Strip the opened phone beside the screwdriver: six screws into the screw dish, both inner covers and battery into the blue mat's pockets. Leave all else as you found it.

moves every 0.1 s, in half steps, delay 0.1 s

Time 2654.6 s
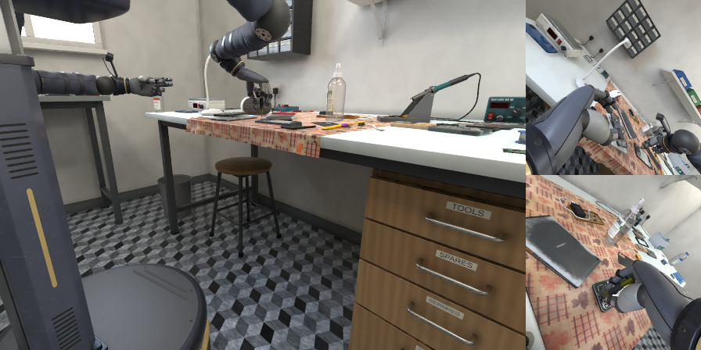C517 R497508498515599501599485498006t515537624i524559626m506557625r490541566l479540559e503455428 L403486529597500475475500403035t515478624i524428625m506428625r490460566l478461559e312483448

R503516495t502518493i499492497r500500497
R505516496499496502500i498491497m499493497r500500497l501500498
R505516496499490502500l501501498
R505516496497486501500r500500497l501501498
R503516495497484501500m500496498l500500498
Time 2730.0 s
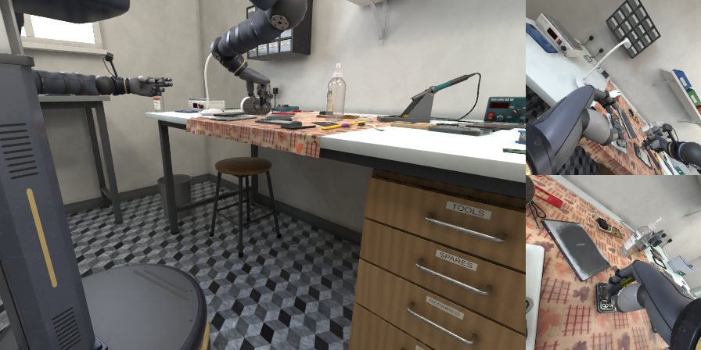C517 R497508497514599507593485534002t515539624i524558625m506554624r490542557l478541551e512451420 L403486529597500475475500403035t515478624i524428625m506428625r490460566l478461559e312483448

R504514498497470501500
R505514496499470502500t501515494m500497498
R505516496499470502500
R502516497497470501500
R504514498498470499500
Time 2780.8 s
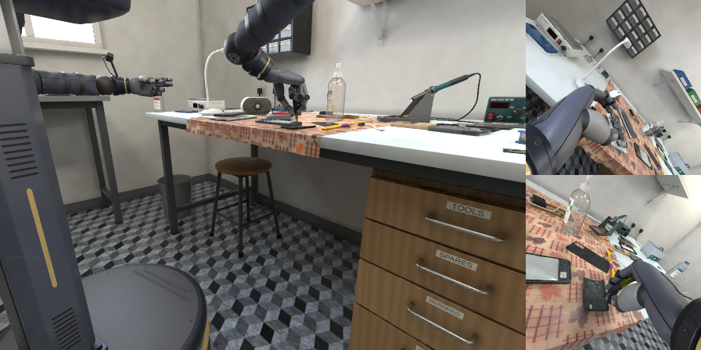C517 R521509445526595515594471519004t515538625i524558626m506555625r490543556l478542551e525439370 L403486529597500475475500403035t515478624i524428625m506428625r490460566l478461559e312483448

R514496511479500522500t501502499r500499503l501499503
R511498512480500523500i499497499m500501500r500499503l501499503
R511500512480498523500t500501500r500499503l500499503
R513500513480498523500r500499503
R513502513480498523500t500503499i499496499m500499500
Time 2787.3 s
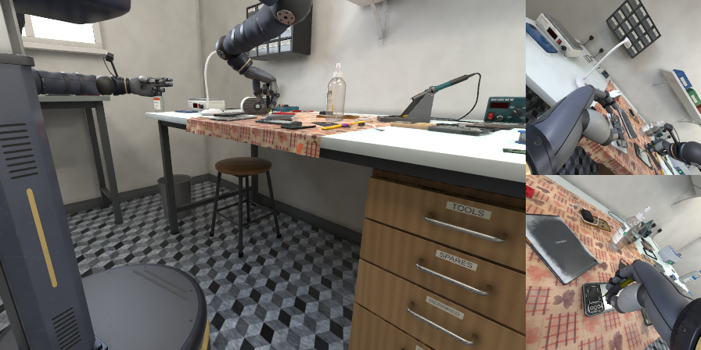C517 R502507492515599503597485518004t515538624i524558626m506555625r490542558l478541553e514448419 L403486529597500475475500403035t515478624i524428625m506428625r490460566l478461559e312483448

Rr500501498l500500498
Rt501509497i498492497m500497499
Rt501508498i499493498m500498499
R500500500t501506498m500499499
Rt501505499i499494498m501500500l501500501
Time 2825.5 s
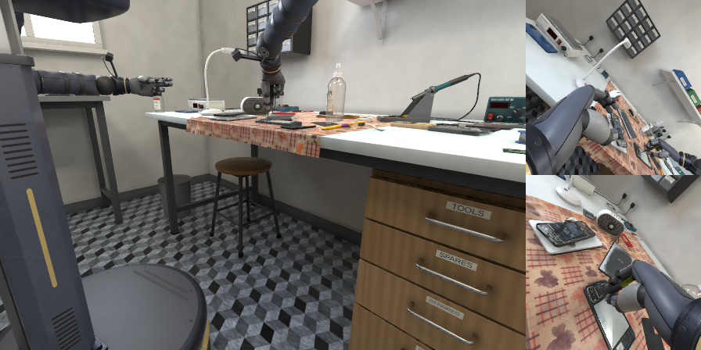C517 R503508490501599517512483598004t515537624i525558626m506554625r490543556l478541551e529429393 L403486529597500475475500403035t515478624i524428625m506428625r490460566l478461559e312483448

Rt500493500i500507499m500510501r500499502l500499501
Rt500493500i499507499m501513501r500498504l501497503
Ri500504499r500499503l501498505
Rt500497500m500503500r500499506
Rm500499500
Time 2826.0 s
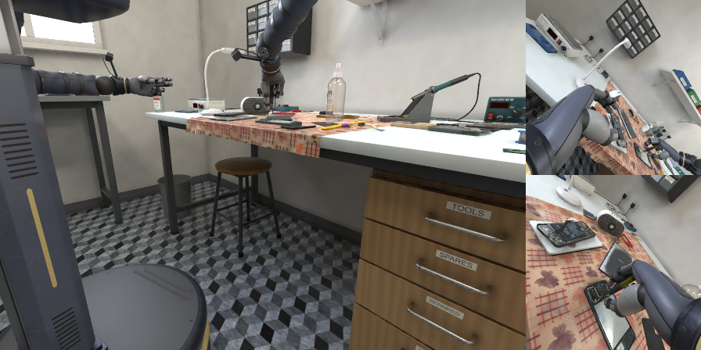C517 R503508491501599517512483598022t515529624i524566625m506567625r490541559l478539554e529429393 L403486529597500475475500403035t515478624i524428625m506428625r490460566l478461559e312483448

Rr500499505l500500502
R502516497r500500502
Rr500500502l500500502
R501514498
R501512498497510501500l501500502
R501510498497526501500
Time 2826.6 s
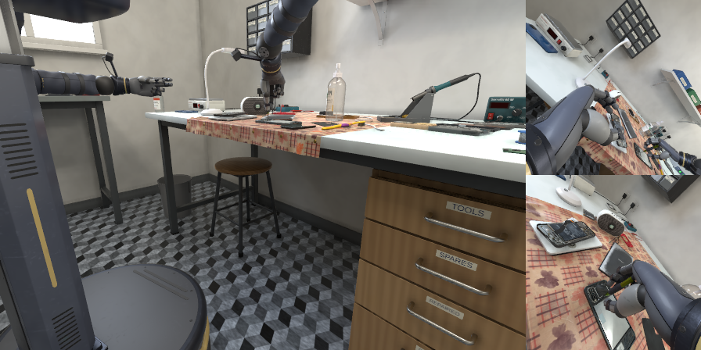C517 R503508491501599516512484598023t515528624i524566625m506566625r490540566l478539558e529429393 L403486529597500475475500403035t515478624i524428625m506428625r490460566l478461559e312483448

R498510499497544501500
R496510500499562502500e485540531
R496510500500572500500
R494510501498576499500
R494510501497576501500e468546565
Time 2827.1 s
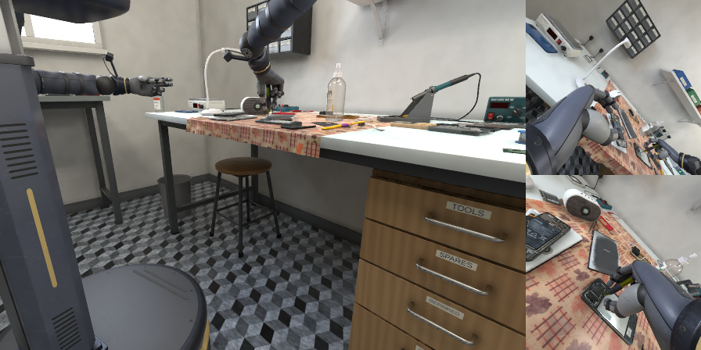C517 R503508491507599514554484583023t515528624i524566625m506566625r490540566l479539559e526437398 L403486529597500475475500403035t515478624i524428625m506428625r490460566l478461559e312483448

R496510502497576501500e462540573
R496510502498576499500e456542572
R496510502498576499500e451540568
R497510501497568501500e454534561
R497510501497556501500e460526548
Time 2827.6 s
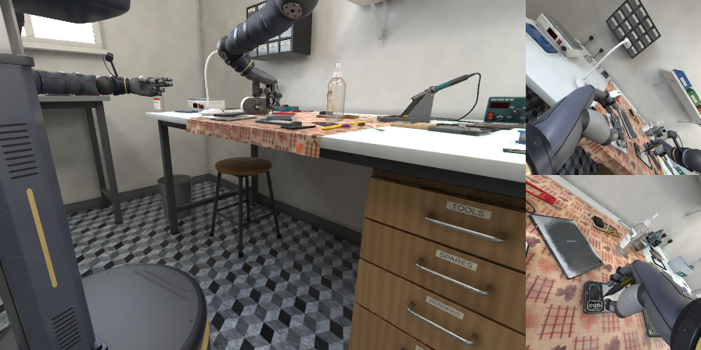C517 R502508491514599506595484527023t515528624i524566625m506566625r490540566l479539559e516448416 L403486529597500475475500403035t515478624i524428625m506428625r490460566l478461559e312483448

R497510501497536501500
R500510500498516499500
R501510498
R499510497499500502500
hold
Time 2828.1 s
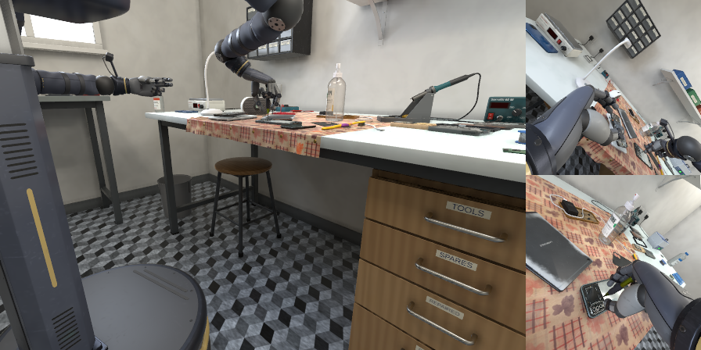C517 R502508492516599502599484498023t515528624i524566625m506566625r490540566l479539559e510451423 L403486529597500475475500403035t515478624i524428625m506428625r490460566l478461559e312483448

hold
R500510500
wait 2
Rt500504500i499496500m500496500
Rt500505500m500495500
Ri500496500m500495500
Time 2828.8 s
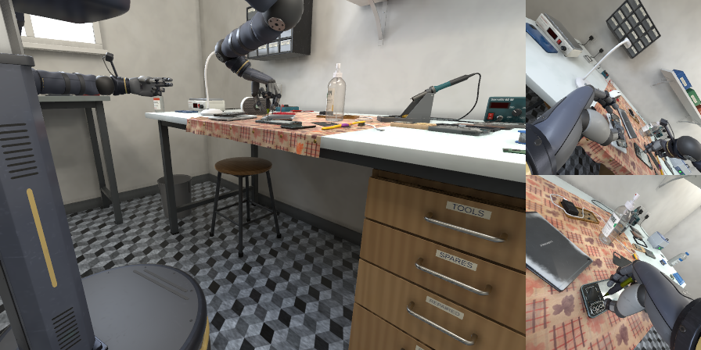C517 R502508492516599502599485499019t515530624i524564625m506564625r490540566l479539559e510451423 L403486529597500475475500403035t515478624i524428625m506428625r490460566l478461559e312483448

Rt500504500i500496500m500495500
Rt500504500i500496500m500495500
Rt500504500i500495500m500495500
Rt500504500i500495500m500495500
Rt500504500i500501500m500500499
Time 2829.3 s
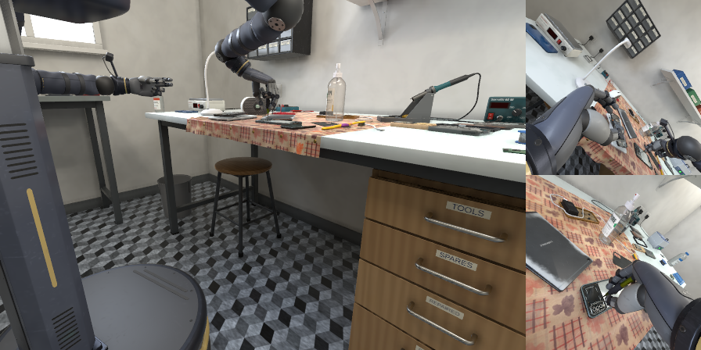C517 R502508492516599502599484498007t515536624i524559626m507557626r490540566l479539559e510451423 L403486529597500475475500403035t515478624i524428625m506428625r490460566l478461559e312483448

Rt500504499i499498499m500497499
Rt501510496i499494498m499494497r500500498l500500498
Rt502516494i498490497m499491496r500500497
Rt502517493i498490496m499491495l501500497
Rt502517493i498490496m500491496r500500497
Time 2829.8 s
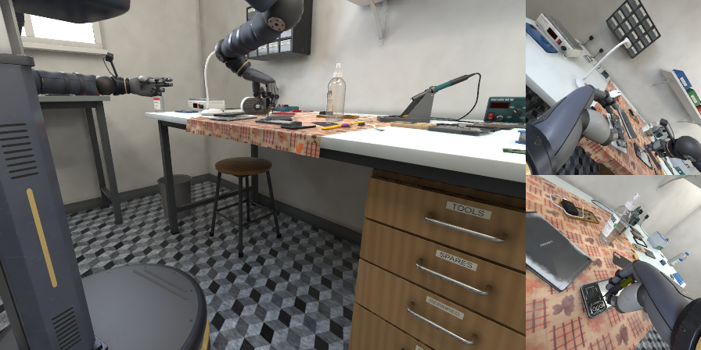C517 R502508492516599502599484499003t515538624i524558625m506555625r490540564l479539558e510451423 L403486529597500475475500403035t515478624i524428625m506428625r490460566l478461559e312483448

R499514497r500500497l501501498
R501518498m500493497l501501498
R501518498499496502500r500500497l500500498
R499518497499492502500l500500498
R499518497499488502500
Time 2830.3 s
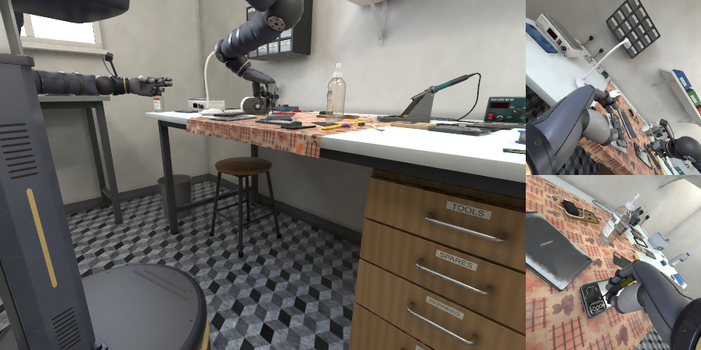C517 R502508492516599502599484500003t515538624i524557625m506554625r490540560l479540554e510451423 L403486529597500475475500403035t515478624i524428625m506428625r490460566l478461559e312483448

R501518498497484501500r500501497l500501498
R502518497497482501500
R500518496499480502500
R500518496499476502500
R500518496499472502500t501517494r500501499l500501499
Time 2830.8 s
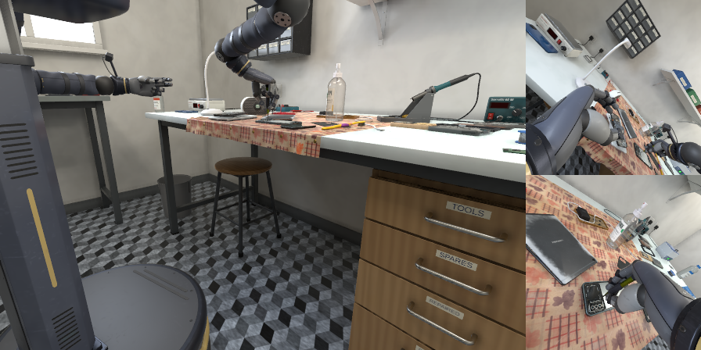C517 R502508491516599505597484516003t515538624i524557625m506554625r490541557l478541552e513450419 L403486529597500475475500403035t515478624i524428625m506428625r490460566l478461559e312483448

R500518496499470502500
R500518496497470501500e518486476
R500518496496470502500r499501499e518484476
R502518497496470502500e517488473
R500518496499468502500e517490470
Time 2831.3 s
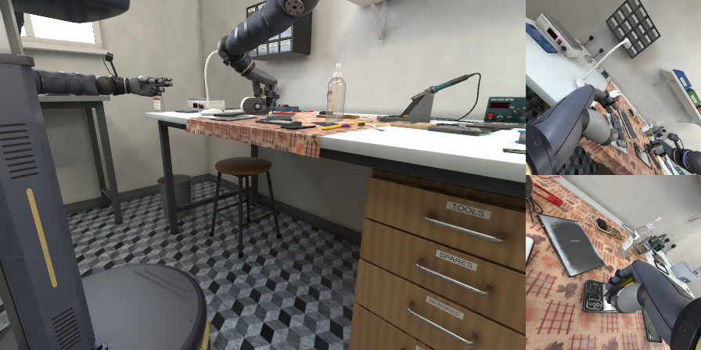C517 R502508491514599508589484542002t515538624i524557625m506554625r490542556l478542551e518446413 L403486529597500475475500403035t515478624i524428625m506428625r490460566l478461559e312483448

R500518496499468502500
R500518496498470503500
R500518496496470502500
R500518496497468501500
R500518496499468502500
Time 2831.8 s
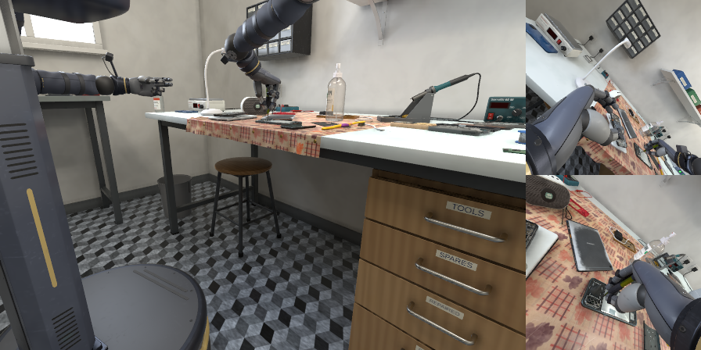C517 R503508491511599512574484565002t515538624i524557625m506554625r489542556l478542551e523442405 L403486529597500475475500403035t515478624i524428625m506428625r490460566l478461559e312483448

R500518496499470502500
R500518496497470501500e511484479
R500518496496470502500
R502518497498470503500
R500518496499468502500
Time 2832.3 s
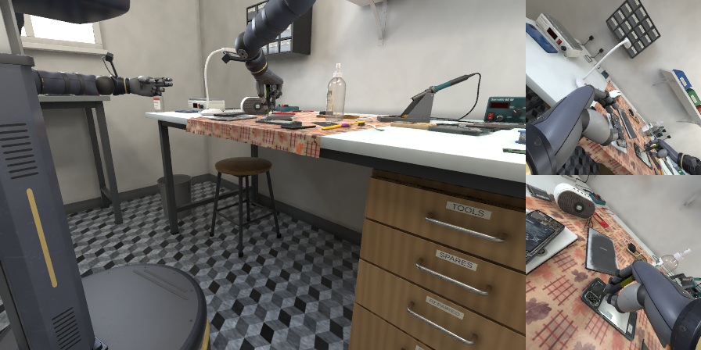C517 R503508491508599514552484584002t515538624i524557625m506554625r489542556l478542551e526437399 L403486529597500475475500403035t515478624i524428625m506428625r490460566l478461559e312483448

R500518496497468501500i498490496m500494497r500501500
R502518497496472502500
R502518497496474502500
R500518496499474502500
R500518496499476502500
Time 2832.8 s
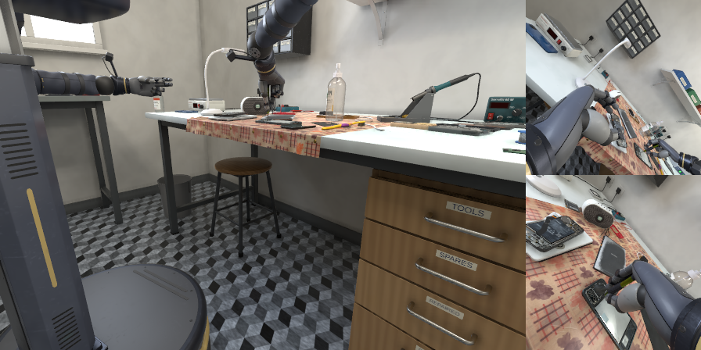C517 R503508491504599516528484595002t515538624i525557625m507554625r490543556l478542551e528433394 L403486529597500475475500403035t515478624i524428625m506428625r490460566l478461559e312483448

R500518496497482501500
R499518497497484501500
R499518497496486502500e502488504
R500518496496490502500e501490506
Re500500504
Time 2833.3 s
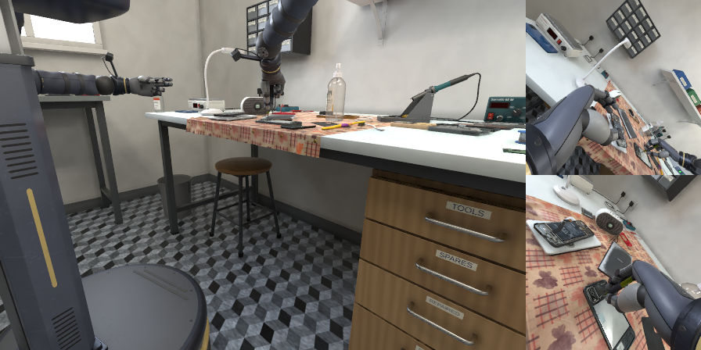C517 R503508491501599516513484598002t515538624i525557625m507555625r490543556l478542551e529429393 L403486529597500475475500403035t515478624i524428625m506428625r490460566l478461559e312483448

hold
hold
hold
Rt501513495i498492497m499496498
Rt500504498i499497499m500499499
Rt500499500i500501500m500501500
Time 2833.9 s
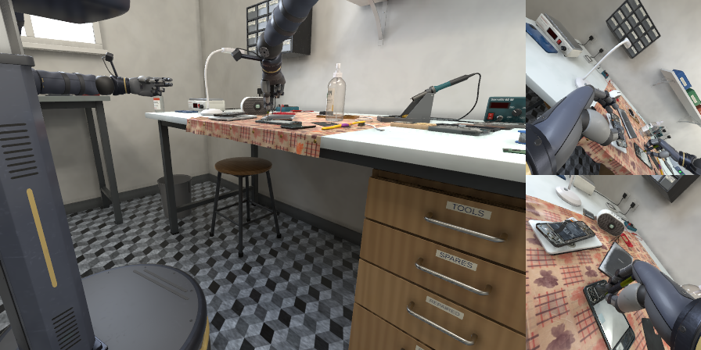C517 R503508491501599516512484598003t515538624i525557625m506555625r490543556l478542551e529428393 L403486529597500475475500403035t515478624i524428625m506428625r490460566l478461559e312483448

Rt500498500i500502500m501502500
Rt500497500i500503500m500503500
Rt500496500i500504500m500504500
Rt500492500i499508500m500510500r500498503l500499504
Ri499505500m500509500r500499503l500499503
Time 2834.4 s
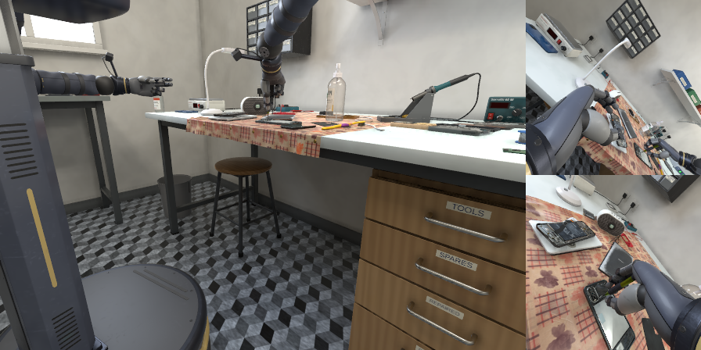C517 R503508491501599516512484598012t515534624i525562625m507559625r490543556l478542551e529428393 L403486529597500475475500403035t515478624i524428625m506428625r490460566l478461559e312483448

Rm500505500r500498506l501498506
Rl501499503
Rl500500503
R502516497r500500502l500500502
Rr500500502
R501514498r500500502
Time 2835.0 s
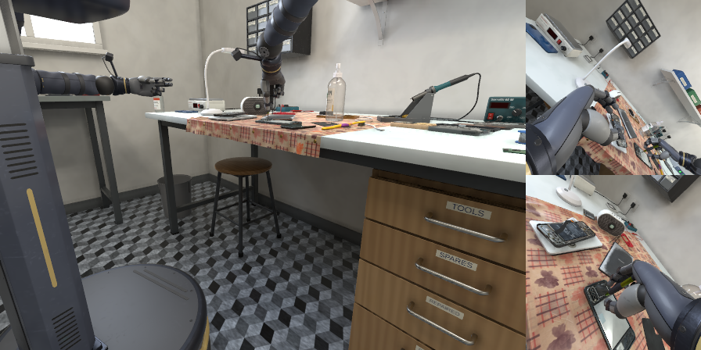C517 R503508491501599516512484598023t514528624i524566625m507566625r490541563l478540558e529428393 L403486529597500475475500403035t515478624i524428625m506428625r490460566l478461559e312483448

R499512497497502501500r500500502l501500501
R499512497499518502500l501500501
R498510499500536500500
R497510498498554499500e487538520
R496510500497568501500e482540539
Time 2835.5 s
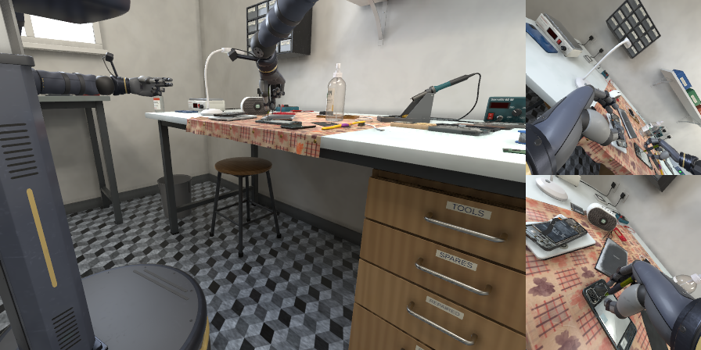C517 R503508491503599516530484594023t514528624i524566625m507566625r490541565l479539559e528432393 L403486529597500475475500403035t515478624i524428625m506428625r490460566l478461559e312483448

R494510501497576501500e477544554
R496510502498576499500e472546563
R497510501498576499500e466544568
R497510501498576499500e460542569
R496510502498576499500e453542570
